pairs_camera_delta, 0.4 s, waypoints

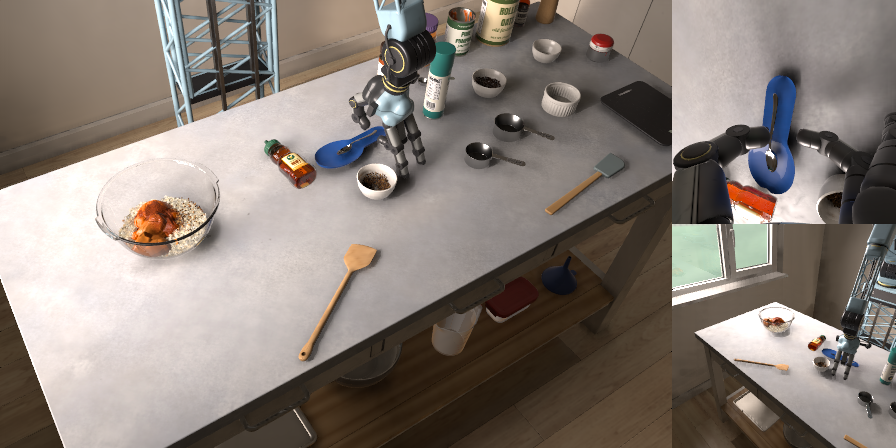R 87 -212 1564, -21 48 85, 70 68 -21, 31, tips 0 -29 158, 30 125 157, 0 26 161, -30 125 157. Camera 1959, 3 -67 -74

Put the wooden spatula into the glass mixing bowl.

position x=-2 y=-36 z=-61 rotation rx=-9.1 ry=+9.3 rz=-2.5 thumb thumb_x=+0 thumb_y=+0 thumb_z=+0 index index_x=+0 index_y=+0 index_z=+0 middle middle_x=+0 middle_y=+0 middle_z=+0 ring ring_x=+0 ring_y=+0 ring_z=+0
